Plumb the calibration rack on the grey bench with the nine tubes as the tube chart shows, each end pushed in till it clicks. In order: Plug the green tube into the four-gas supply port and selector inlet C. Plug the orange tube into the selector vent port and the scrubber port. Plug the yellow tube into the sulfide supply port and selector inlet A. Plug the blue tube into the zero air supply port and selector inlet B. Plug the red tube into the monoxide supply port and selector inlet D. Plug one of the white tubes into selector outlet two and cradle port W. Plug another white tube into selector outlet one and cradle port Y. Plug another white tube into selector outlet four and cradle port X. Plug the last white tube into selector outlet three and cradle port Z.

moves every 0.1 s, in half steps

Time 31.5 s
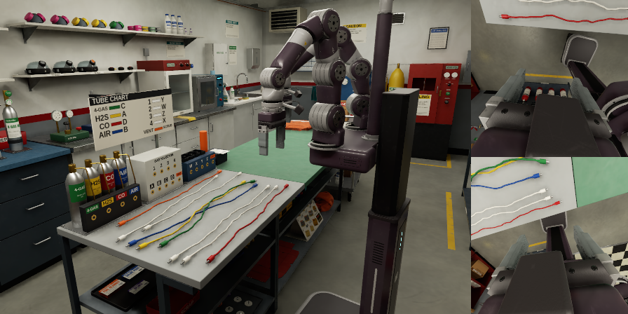C516 R553575637501600500560499580094e611480633 L528574519499600500560501580094e573474550

R502498502 L502498502
B501503501
B505511503
B510522505
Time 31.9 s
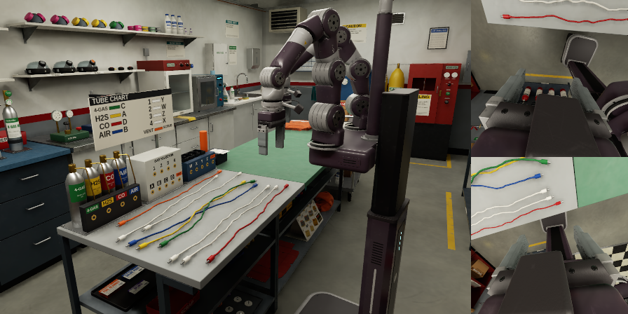C516 R552574636500600500560500580094e609480632 L527573518499600499560501580094e571474549

B514532508
B518542510
B521550512
B525557514
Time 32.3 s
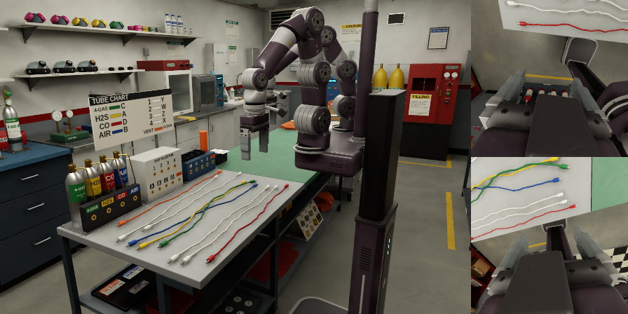C516 R534575625501600500557499582094e592480623 L513573506499600499558501582094e557474538

B526560515
B526562515
B526561515
B526559514
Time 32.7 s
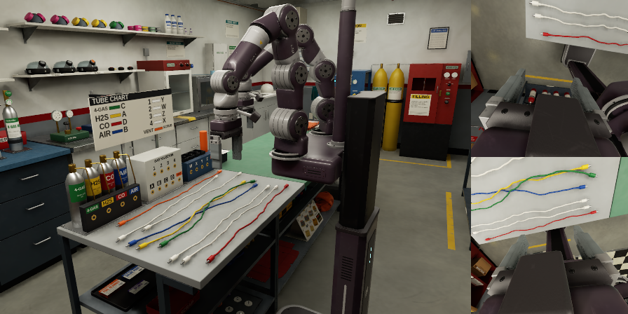C516 R504575604501600501553499585094e566480607 L489574484499600500554501584094e534474521

B523554513
B521549512
B517539510
B513529507
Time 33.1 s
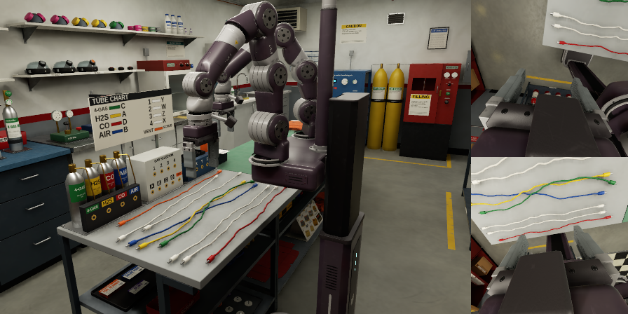C516 R487575591501600501551499586094e546480594 L475574470500600500551500586094e518474507

B508518504
B503508502
hold
hold
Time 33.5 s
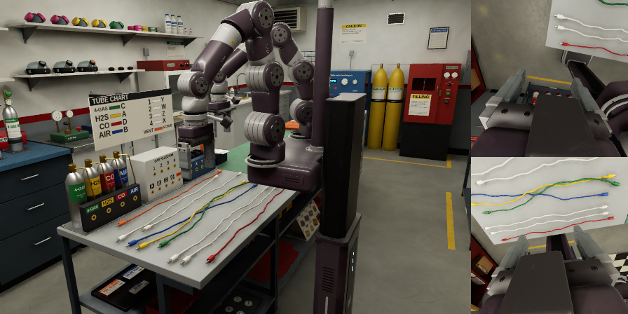C516 R484575588501600500550499587094e542480591 L472573467499600499550501586094e514474504

hold
hold
hold
R500500500
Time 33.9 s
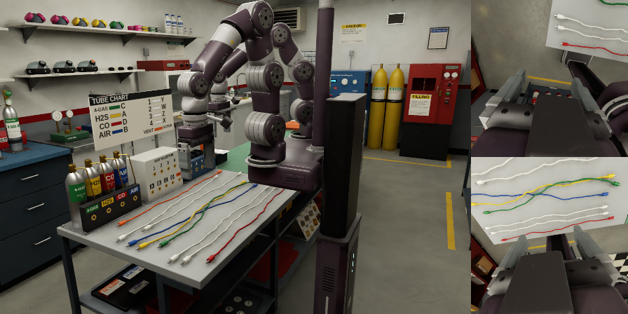C516 R483575587501600501550499587094e541480591 L472574467499600500550501586094e514474503

hold
hold
hold
hold
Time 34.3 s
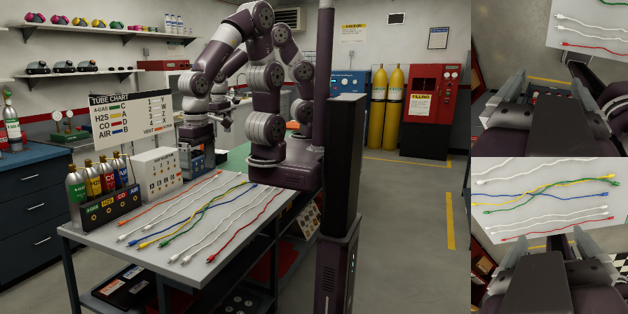C516 R483575588501600501550499587094e541480591 L472574467499600500550501586094e514474503

R506504511502508500497 L495504507500494502497
R511508526504518501492 L489508516499486504492
R519514543508528500500 L483514528497478507500
R525518556510538500485 L476518535498472509493
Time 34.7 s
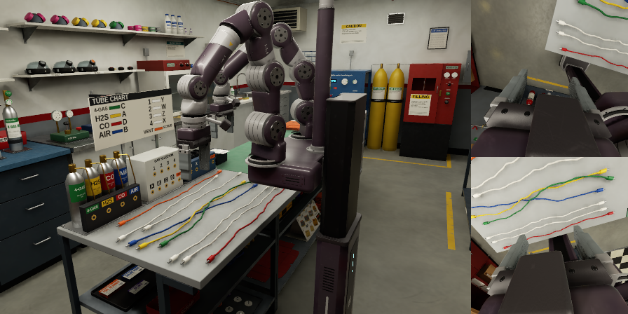C516 R485577592501600504560497580094e542480592 L470576470497600499542503591086e513474504

R529524566513546502500 L471522540498466511500
R530526570513548502478 L468526543496464513493
R532528571515550501500 L466528543497462515500
R532528573515552501493 L466528543499462515493
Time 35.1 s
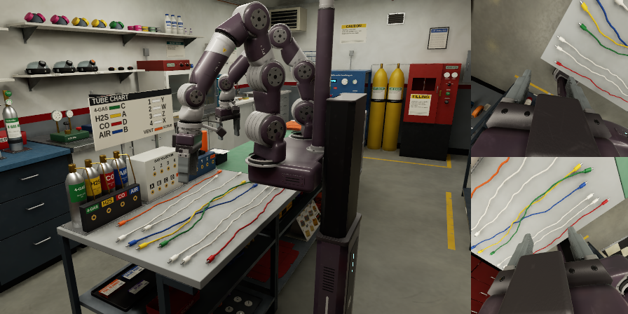C516 R492583608503599513586491550065e543480595 L462582480489599494513508599065e511474505

R532528573514550499500 L468528543498462513500
R532530573514550499493 L468530543496462513493
R534532571516550501500 L467532541497462515500
R534532571516550501494 L467532541499462515494
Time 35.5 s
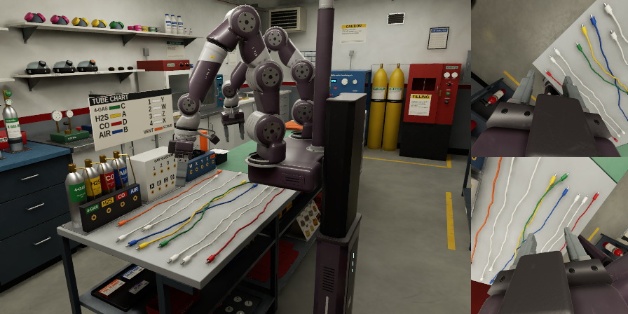C516 R499590623509598520598488514052e540482599 L454589488482598487484510598052e505476506

R534534571515550501500 L466534543499462515500
R534534571515550501493 L466534543499462515493
R536534572516552501500 L466536543497462515500
R536536572516552501493 L468536543497462515493
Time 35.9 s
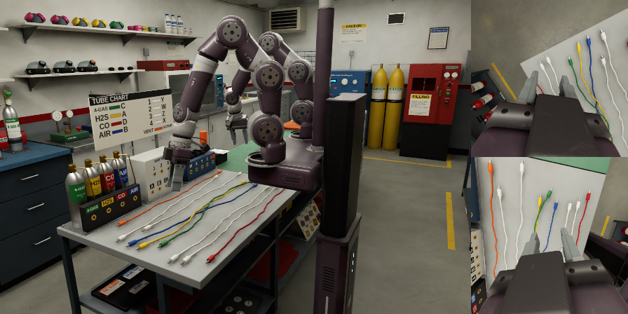C516 R506597638517595525596489476038e536486606 L447597497478595480457509590038e497482509

R534538569515550501500 L470536543499462515500
R534538569515550501493 L469536541499462515493
R534538569516550501500 L467538539499464515500
R534538569516550501495 L467540539496464513495
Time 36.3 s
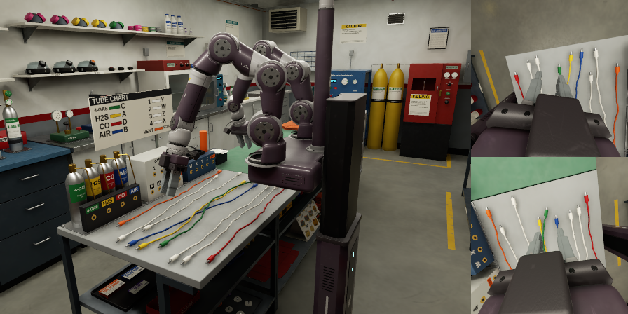C516 R513606652526593526581493442026e531493615 L440606506476593472433505574026e492492515

R533536563515546501500 L471536538498466513500
R529534556513542502497 L476532535498468513497
R523526544510532500500 L483526526498476511500
R518516529508522500500 L487518517500484508500
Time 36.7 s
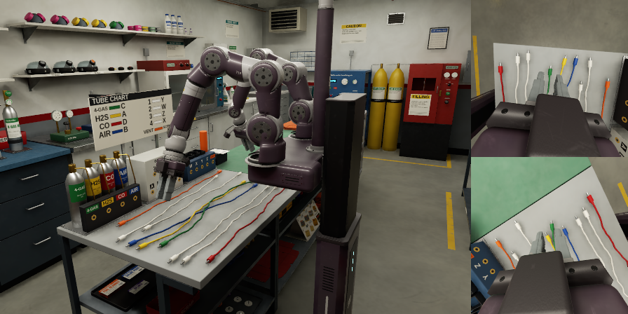C516 R517612662533591524564498423023e528501625 L435612512476591466420502560024e486502522

R511508514506512501500 L493508507501492504500
hold
hold
L502498500500500502500
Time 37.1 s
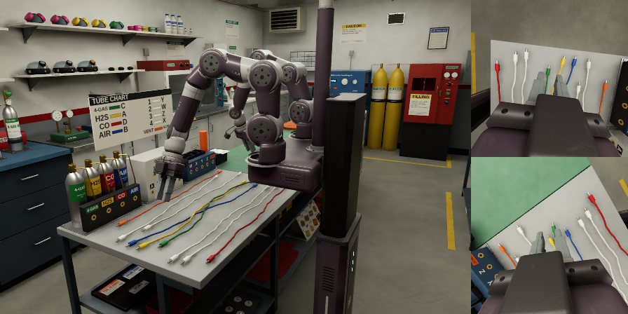C516 R518613664534591525559500419023e528502626 L434613513476591465418500557024e485503523

hold
L500498500
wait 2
L502498498
R504496497
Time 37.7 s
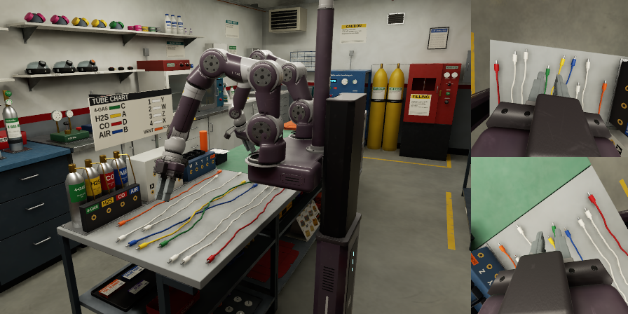C516 R518613664534591525559500420023e528502626 L434613513476590465418500557024e485503523

L502498498
hold
L502498498
hold
R502502500 L502502500
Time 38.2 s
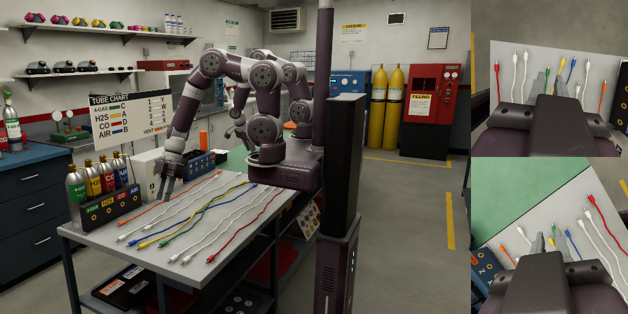C516 R519613664534591525559500420023e528502626 L434613513476590465418500557024e485503522

R502514500e498516500 L502512500e492510502
R502528500e496530503 L502528500e492526502
R502542500e493542505 L502544500e492540502
R502540500e496538503 L502540500e496538501
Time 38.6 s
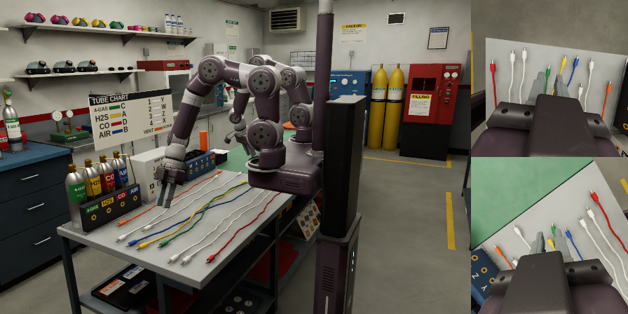C516 R519620664534591525559500420023e527507627 L434620513476590465418500557024e483508523

R502534498e498536500 L502534500e498534500
R502530498500500500500e500534500 L502530498e500532500
R502530500e500534500 L504530497e500532500
R502530500e500534500 L502530500e500532500
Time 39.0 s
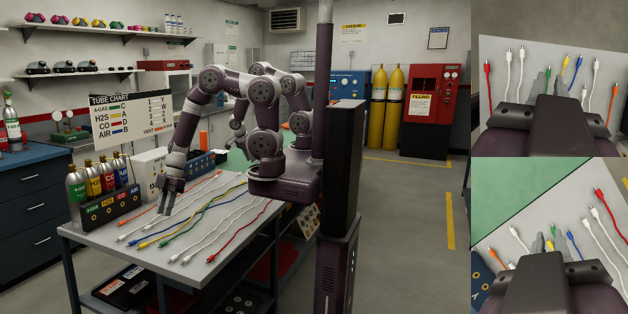C516 R519627664534591525559500420023e527515627 L434627513476590465418500557024e483515523

R502530500e500532500 L502530500e500534500
R502532500e498532500 L502532500e498534500
R502530500e498532500 L502530498e498532500
R502528498e500532500 L502530500e498532500
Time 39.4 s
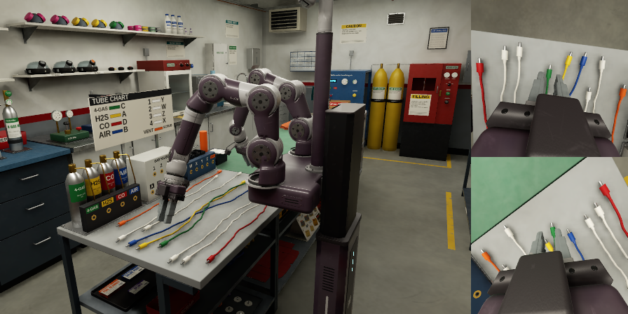C516 R519634664534591525559500419023e527521627 L434634513476590465418500557024e483522523

R502528498e500530498 L502528500e500530500
R502528500e500530500 L502526500e500530500
R502522500e502526498 L502520498e504526497
Re505516495 Le506516497
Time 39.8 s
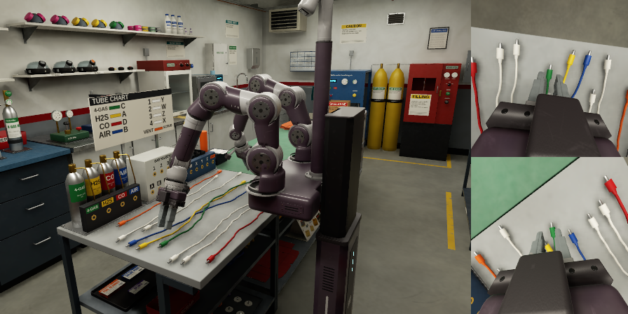C516 R519639664534591525559500420023e527528627 L434639513476590465418500557024e484528523

hold
L502498500
hold
hold
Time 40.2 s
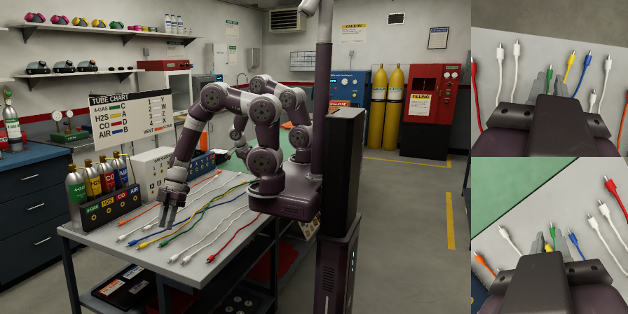C516 R519639664534591525559500420023e528528626 L434639513476590465418500557024e484529523

R502516498500498500500 L500514500
R503534495500496500500 L498530498
R505548495500496500500 L496542499
R505554495502496500500 L496546499502500500500
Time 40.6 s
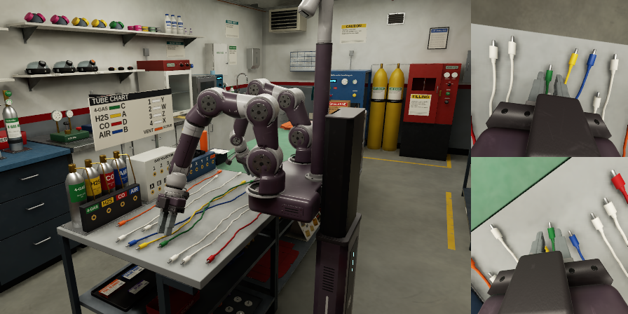C516 R519646663534591525561499421023e526532628 L433645513476590465417500556024e481533523

R505548495502496500500 L500544498
R503538495 L502538498500500500500
R502526498 L502526500
R502518500500500502500 L502516500
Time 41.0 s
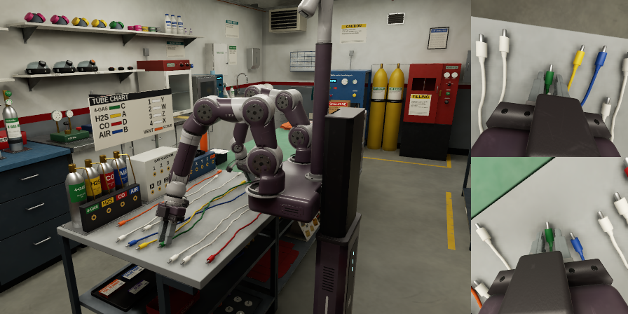C516 R519655663534590526562500422023e523539629 L433654513477591465417500556024e478540524

R502510500 L502510500
R502506500 L502506500
hold
hold
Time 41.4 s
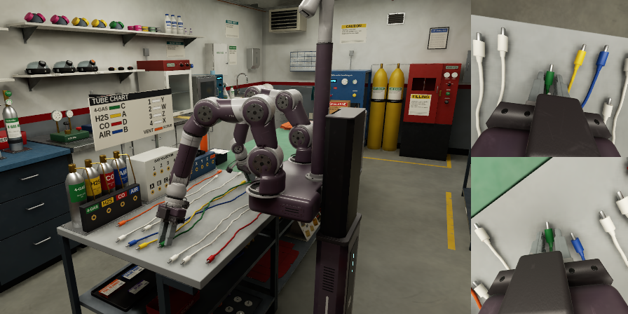C516 R519655663533590527562500422023e523540630 L433654513476591465417500556023e478541524

hold
R502506500500500500477 L502502500500500500477
hold
hold
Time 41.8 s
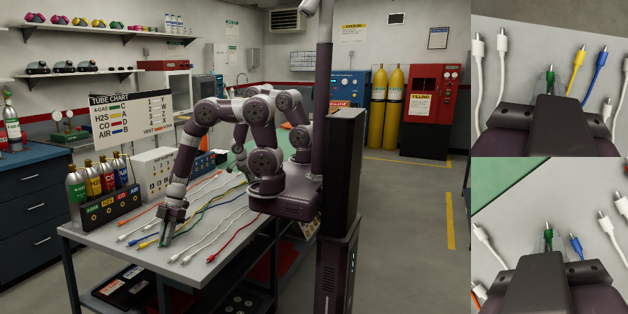C516 R520655662534590526562500422015e522540630 L433654513476591466417499556015e478541524

L504502499500500498500
hold
hold
R498488500502496502500 L507486503498504498500
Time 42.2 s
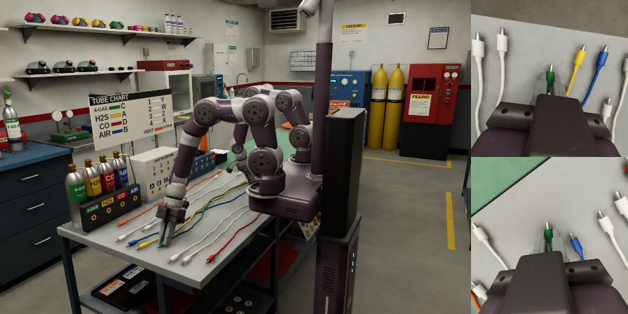C516 R520655662534590526562499422015e522540630 L433654513476591466417499556015e478541524

R493470495502490502500 L507468507498508498500
R487456486500478502500 L504456511498516500500
R479454478500468500500 L500456512500526498500
R459464469498458500500 L483466516499534494500
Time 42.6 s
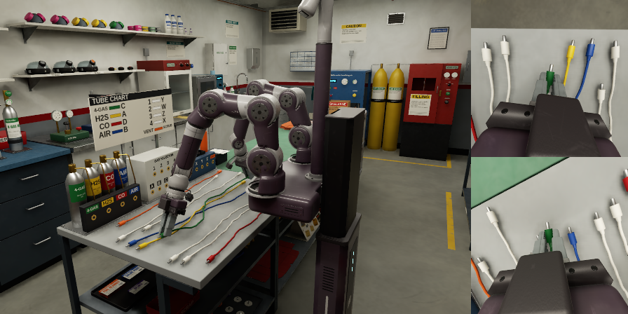C516 R516647659527590533576501435015e525533624 L433646516472591468427501568015e482534524

R434476464496452501500 L461476518498538492500
R415484459494448503500 L448484518497540493500
R408488457493448503500 L444486517497538494500
R405490453493446503500 L443488519497538494500
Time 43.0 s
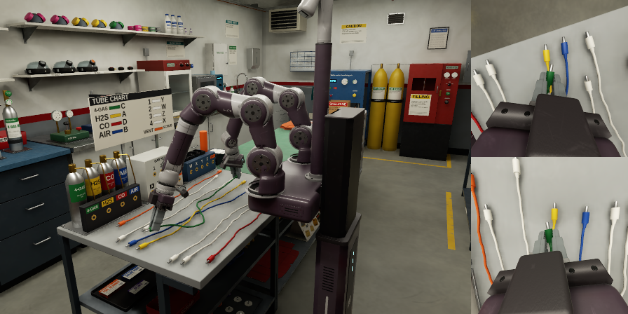C516 R497644651512592537595500468015e522530616 L422643520469592474449507586015e477532524

R405492453493446505500 L440488518497540494500
R403492451491446506500 L438488518497540493500
R401490452491446506500 L437488520497540493500
R401490452493444503500 L435488521497542493500
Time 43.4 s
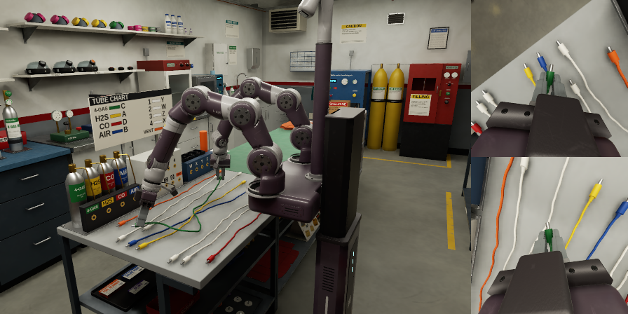C516 R477642641496594534600502507015e517530610 L408641524468593481477512597015e469532525

R403492451493444503500 L437488520498542492500
R403492450491446506500 L439488520498542492500
R405490449491446506500 L439488520497542494500
R405490451493446505500 L438490518497540496500
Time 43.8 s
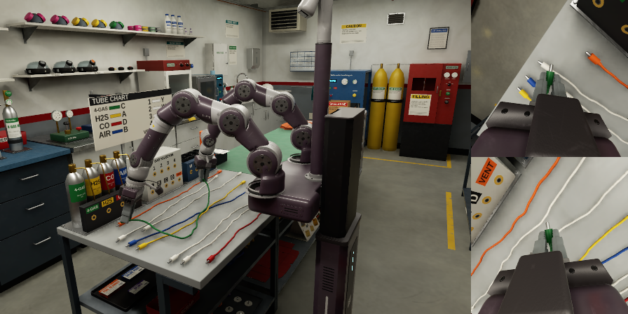C516 R456641630482595524589505545015e511531606 L394638528469594489508514599015e461533524

R408492455493446505500 L441492520497538496500
R416498463497452507500 L447496518498534500500
R426504476500460510500 L453502519501530504500
R439508489502468512500 L457506519501528506500
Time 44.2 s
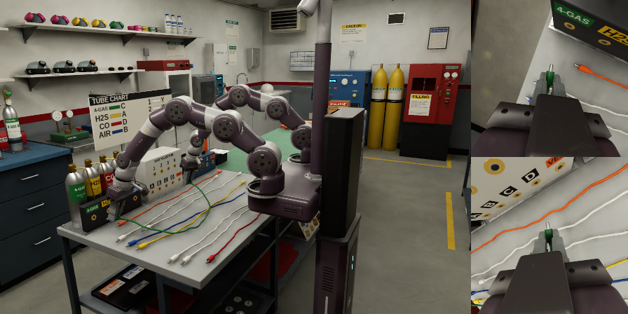C516 R438641623471595515570510571015e505536605 L383639532467594496531515594015e455539524

R446510496504472511500 L457510519503528507500
R449516502507474513500 L455512519504526511500
R452518507509478513500 L457516519505522513500
R461516510509482513500 L465516517507518513500
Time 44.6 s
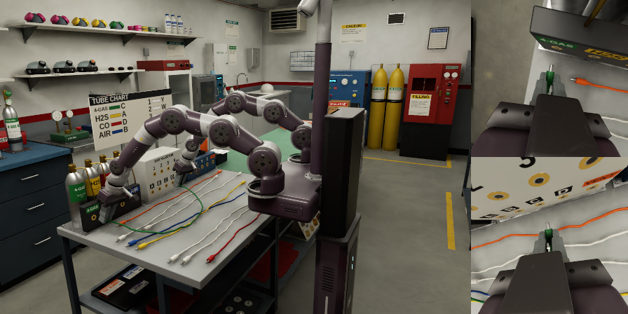C516 R428645623462591514555510583015e501543606 L373642536460592505546515587015e451546524

R471514510506486511500 L474514513506514511500
R485508507503492507500 L487506509503508507500
L499500504501504504500
hold
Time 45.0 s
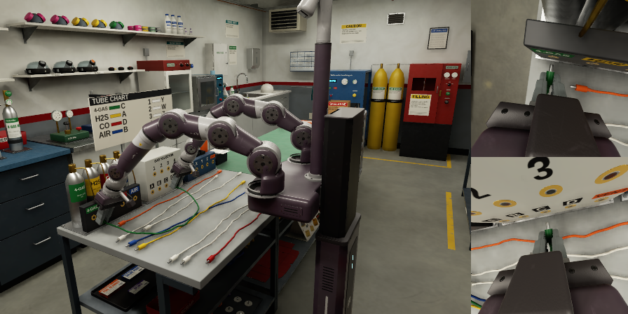C516 R424646624457589514550511586015e499546606 L370644537457590509550516585015e450549523

R504498501500500500500
hold
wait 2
L504496501
L507496503
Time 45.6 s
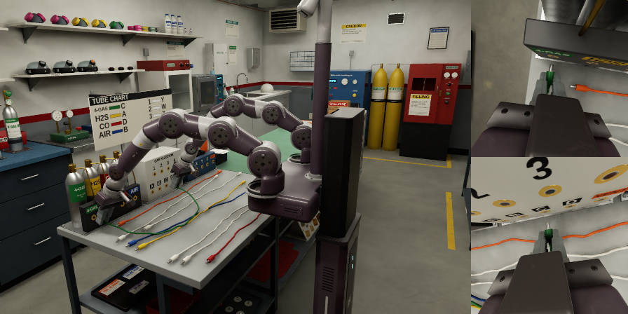C516 R424646624457589514550511586015e499546607 L370644537457590509550516585015e450549523

R502498502
hold
hold
hold
R502498502 L500496502
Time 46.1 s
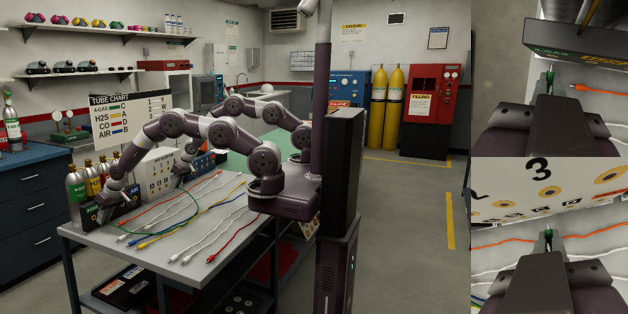C516 R424646625457589514550511586015e499546607 L370644537457590509550516585015e450549523

R499498504 L496494503
R493498505 L495492505
R491496506 L495492505
R493498505 L495490505
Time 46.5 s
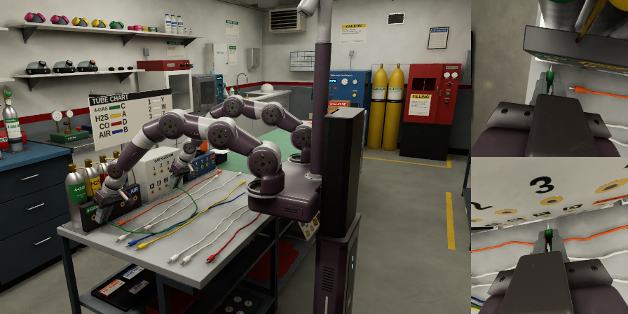C516 R422646626457589514550511586015e499548607 L369643538457590509550516585015e450550523

R493498505 L495490505
R493498505 L495494505
R495498505 L495496505
R495498505 L493496505
